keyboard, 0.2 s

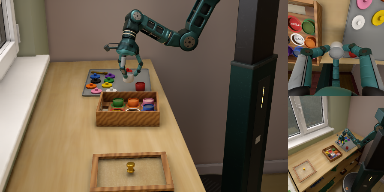R -71 586 1720, -1 100 1, 37 0 93, 41, tips 0 -27 152, 25 15 152, -26 15 152. Base. Camera 710, 0 37 93, 100 0 0

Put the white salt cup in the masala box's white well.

> d4 r1 s31 q8 x15
